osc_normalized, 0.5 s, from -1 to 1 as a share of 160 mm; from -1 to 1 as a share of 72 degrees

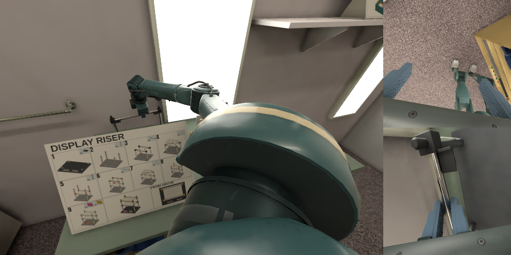R 583 -559 142, 31 -26 -91, -70 59 -41, 13. L 414 340 300, 0 0 -100, 0 -100 0, 110. Base. Head -64 38. Camera 66 -77 573, 34 -71 -62, -90 -44 0

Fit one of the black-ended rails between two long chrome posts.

[0.001, -0.001, -0.035, 0.002, 0.001, 0.001, 0.80, 0.000, 0.000, 0.000, 0.000, 0.000, 0.000, -1.00, 0.000, 0.000, 0.000, 0.000, 0.000]
